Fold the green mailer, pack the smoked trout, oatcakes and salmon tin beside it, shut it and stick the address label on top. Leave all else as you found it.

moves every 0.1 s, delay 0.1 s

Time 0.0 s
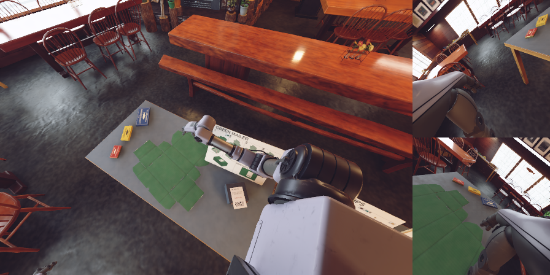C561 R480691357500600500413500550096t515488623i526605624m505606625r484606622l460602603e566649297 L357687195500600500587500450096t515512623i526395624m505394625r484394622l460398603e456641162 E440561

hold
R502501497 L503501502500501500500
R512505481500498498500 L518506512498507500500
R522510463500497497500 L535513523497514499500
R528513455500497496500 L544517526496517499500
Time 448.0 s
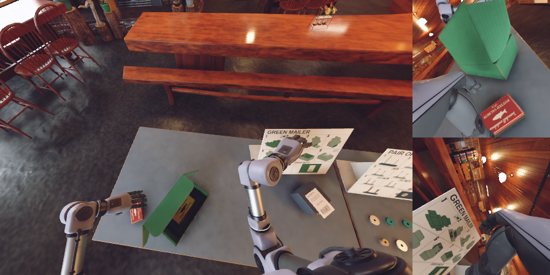C562 R597632297574567501540456580078t515500624i525593625m505594625r485594622l462592608e558654211 L416688260502600500404502473096t515512623i526396625m505394625r484394622l461399604e408638178 E486562

E654510
E656510
E647509
E629508
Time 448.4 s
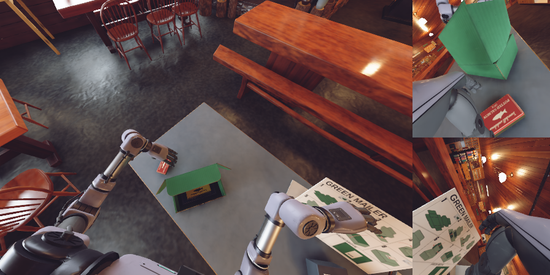C564 R617631227559567455581456539078t515500624i525593625m505594625r485594622l462592608e533653183 L451687309502600499407502538096t515512623i526396625m505394625r484394622l461399604e395638249 E524564

E604507
E572505
hold
hold
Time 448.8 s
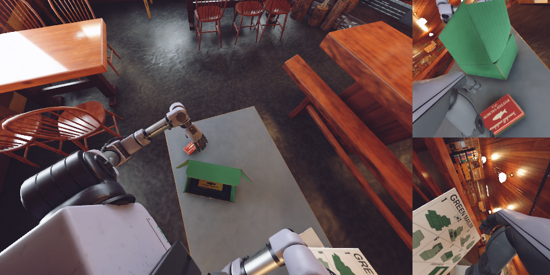C566 R605631183536567435590456503078t515500624i525593625m505594625r485594622l462592608e510653176 L486687325502600498430502572096t515512623i526396625m505394625r484394622l461399604e410637292 E548566

hold
hold
hold
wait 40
L495508498500499500500t500493502i500501501m500501500r500501500l500502501
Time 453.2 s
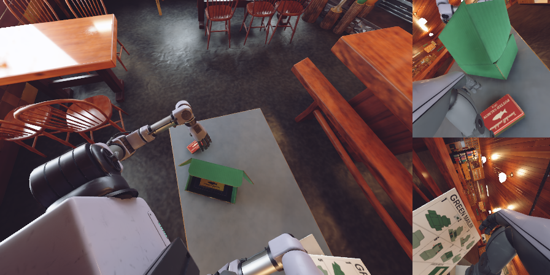C566 R602631177532567433590456498078t515500624i525593625m505594625r485594622l462592608e507653176 L491687326501600498435502576096t515512623i526396625m505394625r484394622l461399604e414637298 E551566

L490516497500498500500t500490502i500505501m500505500r500505500l501504502
L490517497m500508500r501508500l501504502
L494514498t500495500i500505500m500505500r500504500l501504502
L498512499i500504500m500505500r500504500
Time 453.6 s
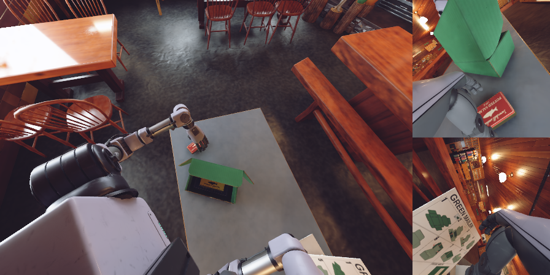C566 R602631177532567433590456498078t515500624i525593625m505594625r485594622l462592608e507653176 L488693325501600498433502575087t515503625i525401626m505400625r484400622l462404607e412637296 E551566

L500512500t500499500i500500499m500501500r500504500
L501512500t500488501i500505501m500505500
L500511500t500501500i500501500m500502500r500501500
L500507500t500502500r500501500
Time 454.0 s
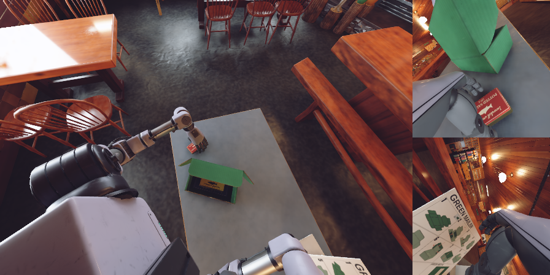C566 R602631177532567433590456498078t515500624i525593625m505594625r485594622l462592608e507653176 L488698324501600498433503575078t515497625i525405626m505403625r485404622l462406607e414639293 E551566

hold
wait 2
Li500501500m500502500r500501500l500501501
Lt500497500i500504500m500505500r500505500l501504502
hold
